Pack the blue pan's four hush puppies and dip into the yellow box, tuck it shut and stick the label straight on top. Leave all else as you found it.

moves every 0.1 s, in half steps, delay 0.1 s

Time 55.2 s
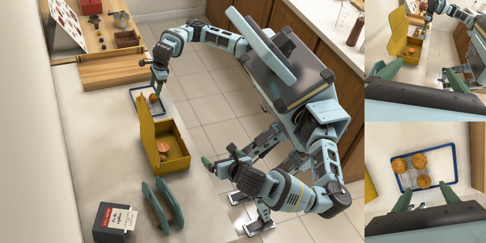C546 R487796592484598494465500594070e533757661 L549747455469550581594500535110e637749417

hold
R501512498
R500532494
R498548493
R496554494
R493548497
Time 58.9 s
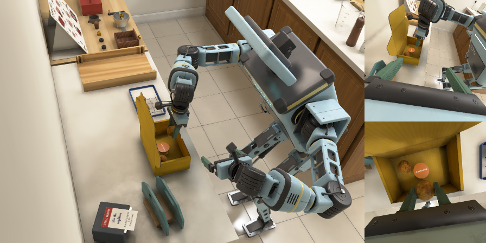C546 R510789515484599494465500594043e524751593 L549747455469550581594500535110e637749417

R518500445
R510500474
R501500496
R499500502
hold
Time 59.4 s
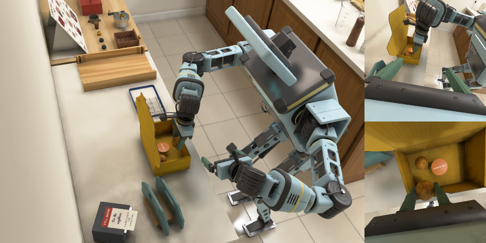C546 R514789503484598494465500594043e529750581 L549747455469550581594500535110e637749417

R500516500
R500544500
R497568501
R497576501
R499572502
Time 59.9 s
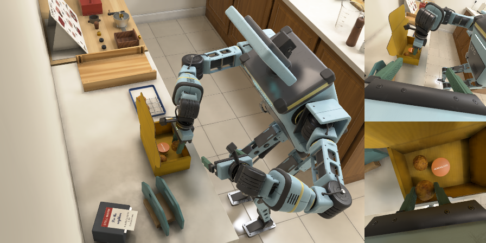C546 R514798503484598494465500594043e529755582 L549747455469550581594500535110e637749417

R502560501e500528506
R500540500e499514502
R500520500
R500508500500500500508
hold
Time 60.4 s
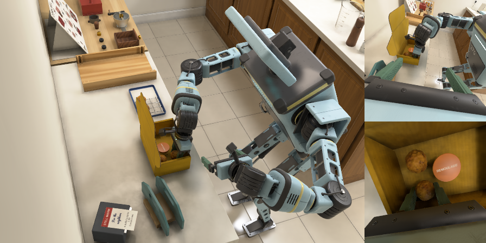C546 R513811503484598494465500594043e529761583 L549747455469550581594500535110e637749417

hold
hold
R502480501
R503446503
R504414506
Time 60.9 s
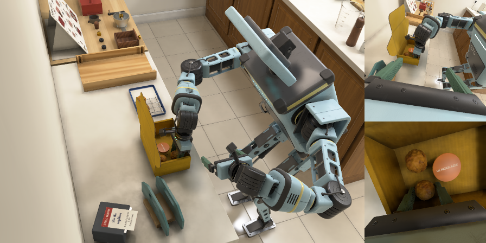C546 R514810503484598494465500594051e529761583 L549747455469550581594500535110e637749417

R502400511
R491414529500508500519
R471444553500520500500e483468539
R455474575501528498500e478482564
R447490589501530498500
